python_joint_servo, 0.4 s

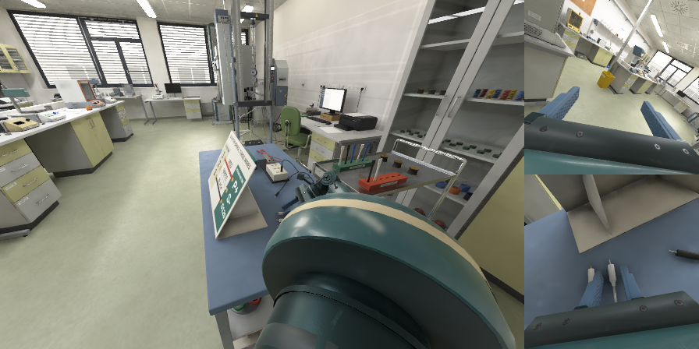R joints -31 44 58 80 -81 87 -78, 278 -599 22, 64 42 -64, 55 -83 0, 32. L joints -26 15 66 144 -109 54 1, 323 462 241, 99 11 -7, 13 -94 31, 110. Torso joints 390. Base. Head -59 29. Camera 76 -78 494, 45 -75 -49, -86 -52 0
right.servo_j([-0.542, 0.776, 1.020, 1.391, -1.420, 1.525, -1.366])
right.gripper.move(0.032)
left.servo_j([-0.448, 0.270, 1.154, 2.511, -1.907, 0.936, 0.026])
left.gripper.move(0.110)
torso.move(0.390)
base.move(0.000, 0.000, 0.000)
head.move(-1.029, 0.507)

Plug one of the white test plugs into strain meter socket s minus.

right.servo_j([-0.531, 0.770, 0.999, 1.380, -1.426, 1.511, -1.380])
left.servo_j([-0.447, 0.271, 1.152, 2.511, -1.909, 0.936, 0.027])
